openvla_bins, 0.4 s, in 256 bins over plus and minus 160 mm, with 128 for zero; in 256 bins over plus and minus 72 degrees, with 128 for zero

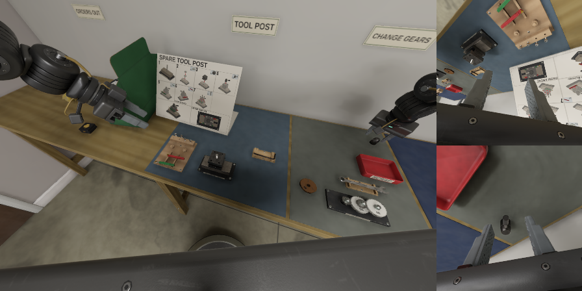R 693 -43 637, 31 42 85, -61 -60 52, 48. L -244 -86 470, 53 35 77, -37 -73 58, 50. Base. Head -4 51. Camera 558, 0 -62 -78

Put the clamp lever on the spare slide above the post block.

182 129 144 132 132 129 111 128 128 128 128 128 128 117 128 128 128 128 128
